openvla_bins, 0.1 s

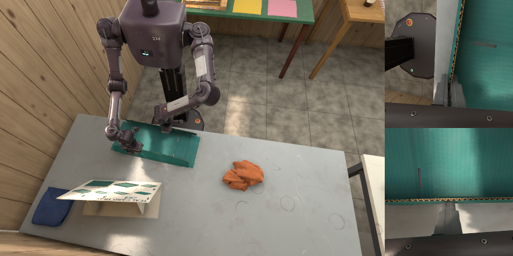R -336 148 1273, 3 48 88, 99 13 -11, 0. L -142 4 1353, 6 30 95, -17 94 -29, 3. Base. Camera 1231, -3 -47 -88

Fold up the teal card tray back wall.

128 126 129 128 128 128 1 128 128 128 128 128 128 6 128 128 128
